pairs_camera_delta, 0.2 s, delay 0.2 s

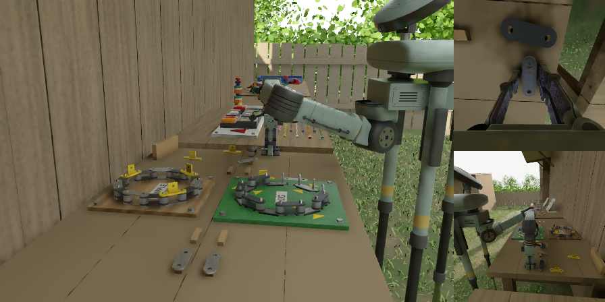R 170 -6 1593, 0 97 25, 11 -25 96, 34. Base. Camera 412, 0 -97 -25

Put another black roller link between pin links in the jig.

position x=+0 y=+2 z=+1 rotation rx=-0.1 ry=-0.1 rz=+0.5 grip=-19 | base forward=+0 left=+0 turn_left=+0.0
